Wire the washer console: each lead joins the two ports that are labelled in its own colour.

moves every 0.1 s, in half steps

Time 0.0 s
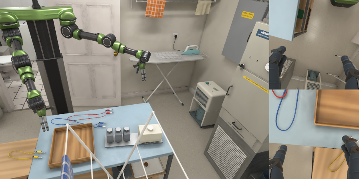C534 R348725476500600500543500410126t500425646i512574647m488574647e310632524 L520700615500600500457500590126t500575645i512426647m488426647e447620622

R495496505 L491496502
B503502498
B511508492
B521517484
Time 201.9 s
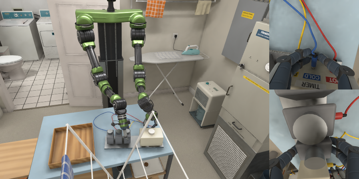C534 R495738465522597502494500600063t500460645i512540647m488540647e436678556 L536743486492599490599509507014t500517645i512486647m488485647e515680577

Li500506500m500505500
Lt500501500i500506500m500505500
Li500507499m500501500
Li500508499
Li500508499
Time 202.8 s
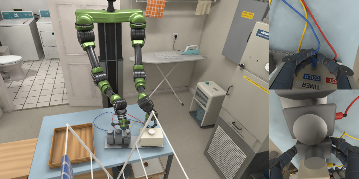C534 R495738465522597502494500600063t500460645i512540647m488540647e436678556 L536743486492599490599509507005t500515645i512495647m488490646e515680577

Lt500469482i500525485m500525487
Lt500468480i500525484m500527485
R500496508 L500496502i500524485m500528485
R500496510
Li500524485
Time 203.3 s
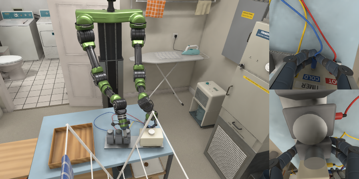C534 R495738465522597502494500600063t500460645i512540647m488540647e436678556 L536743486492599490599509507001t500512643i512498645m488490646e515680577

hold
R500496510
hold
R500496512 L500496502
L498496500
R500496512 L498496498
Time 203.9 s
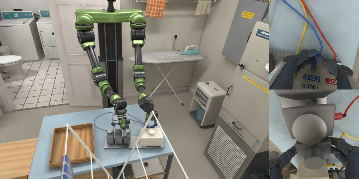C534 R495738465522597501495500600063t500459645i512539647m488539647e436678557 L536743486492599490599509507000t500512643i512498645m488490646e515680577

R499496514 L499496496
Rt500541487i500470492m500470492 L499496494
R499496516 L500496492
R501496518 L500496492
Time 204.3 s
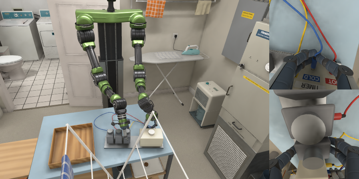C534 R494738466522597501495500600063t500457645i512538647m488537646e435679557 L536743485492599490599509507000t500512643i512498645m488490646e515679576

R501496518 L500496490
R500496520 L500494490
R500496520 L500494490
R500496520 L500494492
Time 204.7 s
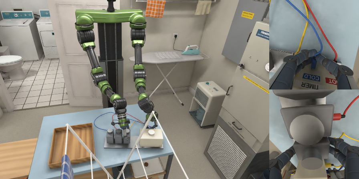C534 R494738466523597501496500600063t500456645i512536646m488535646e435679558 L536743484492599490599509507000t500512643i512498645m488490646e515678575

L500494492
L498494491
L498494489
hold
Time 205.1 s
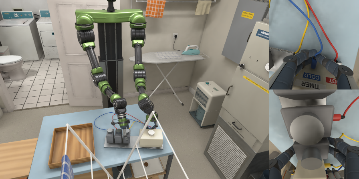C534 R494738467523597501496500600063t500455645i512536646m488535646e435680558 L536743483492599490599509507000t500512643i512498645m488490646e515677574

L500494492
L499494494
hold
hold
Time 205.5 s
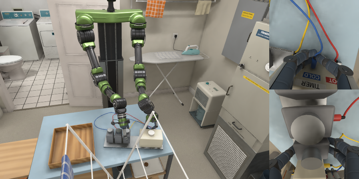C534 R494738467522597500497500600063t500455645i512536646m488535646e435680558 L537743482492599490599509507000t500512643i512498645m488490646e515676573

hold
hold
L499494496
R503496517 L497494493
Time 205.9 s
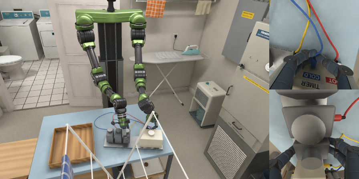C534 R494738467522597500497500600063t500455645i512536646m488535646e435680559 L537743482492599490599509507000t500512643i512498645m488490646e515676573

L498494491
R503496517 L498494491
hold
R503498517
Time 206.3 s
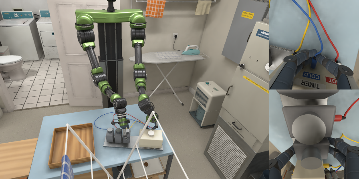C534 R494738467522597500497500600063t500455645i512536646m488534646e435680559 L537743481492599490599509507001t500512643i512498645m488490646e515675572

hold
hold
hold
R504496513500488500500
R502496511500484500500
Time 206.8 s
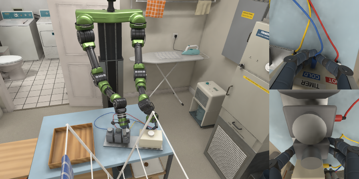C534 R494738467522597500497501600063t500455645i512536646m488534646e435680559 L537743481492599490599509507001t500512643i512498645m488490646e515675571

R503496507500480500500
R501496504500478502500 L496496497
R502496502500478502500
R502496500500478500500 L497496495
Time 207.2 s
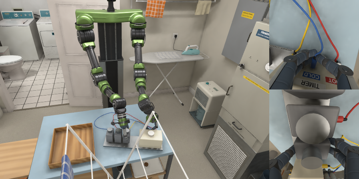C534 R494738467522598501492501600064t500455645i512537646m488534646e435680558 L537743481492599490599509506000t500512643i512498645m488490646e515674571

R504498501500480500500i500470492 L497494493
L498494491
hold
L498496491
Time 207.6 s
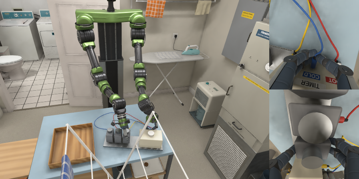C534 R494738466522598502489500599064t500456644i512538646m488535646e435679557 L536743480492599490599509507000t500512643i512498645m488490646e515673570

L498496491
hold
hold
hold
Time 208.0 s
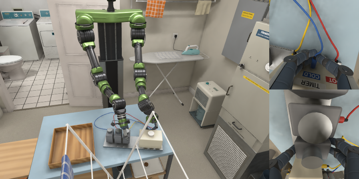C534 R494738466522598502489501599064t500455644i512538646m488535646e435679557 L536743480492599490599509507000t500512643i512498645m488490646e515673570

hold
hold
L498494500
R502498511 L497494504
hold
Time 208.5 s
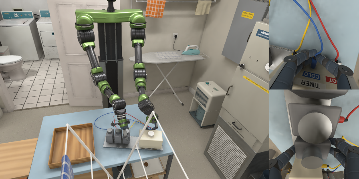C534 R494738465522598502488501599064t500455644i512538646m488535646e435679557 L536743479492599490599509507000t500512643i512498645m488490646e515673570

L499494506m500528485
Lt500478488i500514491m500520490
Lt500496498i500495499m500503497
Lt500509502i500482501m500491500
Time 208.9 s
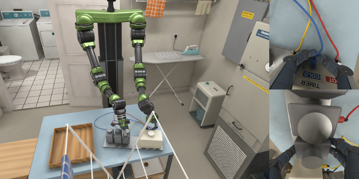C534 R494738466522598502488501599064t500455644i512538646m488535646e435679557 L536743480492599490599509506002t500512643i512497645m488489646e515674571

Lt500511502i500481501m500489500
Lt500512503i500481502m500489501
Lt500507502i500491501m500494501
L499498506t500502501i500498501
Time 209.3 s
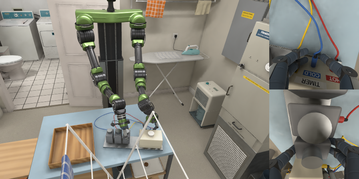C534 R494738465522598502488501599064t500455644i512538646m488535646e435679557 L536743479492599490599509507028t500523646i512477647m488478646e515674571

Lt500499500i500502500m500501500
Li500502500m500501500
L500496508
L500496510
L502494513
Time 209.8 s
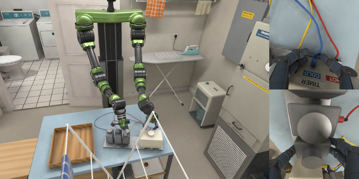C534 R494738465522598502487501599064t500455644i512538646m488535646e435679557 L536743480492599490599509507027t500523646i512479647m488479647e515674571

L502490513
L501486515
R501498515 L502476521
R501498516500490500500 L502468531
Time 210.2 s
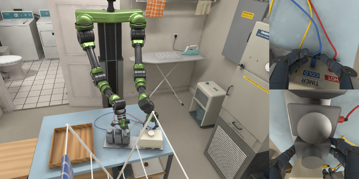C534 R494738465522598502487501599064t500455644i512538646m488535646e435679557 L536741481492599490599509507027t500523646i512479647m488479647e515676573

R502498521500488500500 L503458547
R501498525500486500500 L504452564
R501498529500484500500 L503444580
R500498533502484500500 L503438592
